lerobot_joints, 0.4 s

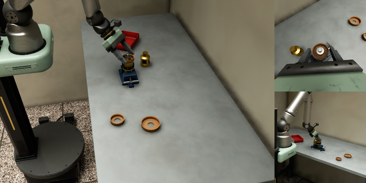R joints 19 32 14 141 -139 42 -16, 480 -123 116, 56 -41 -72, -59 -80 0, 66. Torso joints 550. Camera 306 -1209 833, 15 75 -64, 98 -20 0
{"j1.pos": 19.0, "j2.pos": 31.7, "j3.pos": 14.4, "j4.pos": 140.9, "j5.pos": -139.2, "j6.pos": 41.6, "j7.pos": -15.8, "grip.pos": 60, "t1.pos": 549.7}

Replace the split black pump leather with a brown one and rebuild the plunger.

{"j1.pos": 19.0, "j2.pos": 31.8, "j3.pos": 14.4, "j4.pos": 141.0, "j5.pos": -139.2, "j6.pos": 41.7, "j7.pos": -15.7, "grip.pos": 57, "t1.pos": 549.7}
